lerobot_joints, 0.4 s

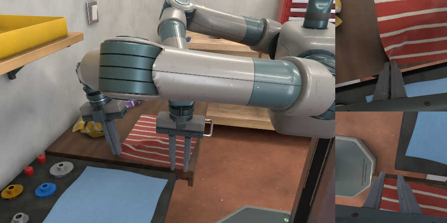R joints 108 -16 -109 99 -76 65 19, 394 208 824, 0 0 -100, 100 0 0, 27. L joints 105 31 -116 92 112 -78 -36, 599 186 836, -21 0 -98, -98 0 21, 2. Torso joints 595. Base. Camera 297 859 1333, 18 -88 -45, -98 -20 1
{"right_j1.pos": 107.6, "right_j2.pos": -15.7, "right_j3.pos": -109.0, "right_j4.pos": 99.4, "right_j5.pos": -76.1, "right_j6.pos": 64.8, "right_j7.pos": 19.3, "right_grip.pos": 21, "left_j1.pos": 104.6, "left_j2.pos": 30.9, "left_j3.pos": -116.1, "left_j4.pos": 92.2, "left_j5.pos": 112.3, "left_j6.pos": -78.3, "left_j7.pos": -36.4, "left_grip.pos": 1, "t1.pos": 594.8, "forward.pos": 0.0, "left.pos": 0.0, "turn_left.pos": 0.0}

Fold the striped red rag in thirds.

{"right_j1.pos": 108.1, "right_j2.pos": -14.8, "right_j3.pos": -108.6, "right_j4.pos": 100.4, "right_j5.pos": -75.8, "right_j6.pos": 65.0, "right_j7.pos": 19.3, "right_grip.pos": 21, "left_j1.pos": 104.6, "left_j2.pos": 30.9, "left_j3.pos": -116.1, "left_j4.pos": 92.3, "left_j5.pos": 112.3, "left_j6.pos": -78.3, "left_j7.pos": -36.4, "left_grip.pos": 0, "t1.pos": 594.9, "forward.pos": 0.0, "left.pos": 0.3, "turn_left.pos": 0.0}
